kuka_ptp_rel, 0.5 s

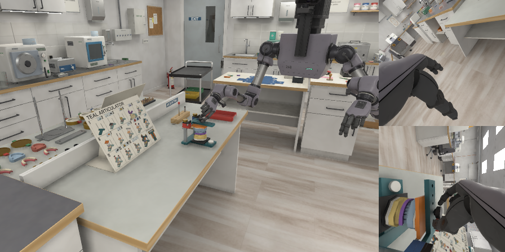R joints 15 8 102 10 -55 -57, 630 -335 155, 57 -46 -68, 70 70 12, 23, tips 15 20 124, 23 72 125, 5 44 66, -12 41 59, -28 40 54. L joints 7 40 129 40 -89 16, 470 360 214, 0 0 -100, -98 17 0, 96, tips 15 10 124, 26 -103 125, 5 -104 125, -11 -40 66, -27 -37 59. Torso joints 733. Base. Camera 1729 465 650, -72 -58 -37, -63 78 0

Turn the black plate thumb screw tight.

R: PTP_REL {A1 0.78, A2 0.19, A3 1.37, A4 -0.01, A5 -2.11, A6 0.38}
R: GRIP(23.8)
R: SET_middle({middle_x 0.0, middle_y -0.8, middle_z 5.3})
R: SET_ring({ring_x 0.4, ring_y 0.2, ring_z 3.7})
R: SET_little({little_x 0.4, little_y -1.3, little_z 4.8})
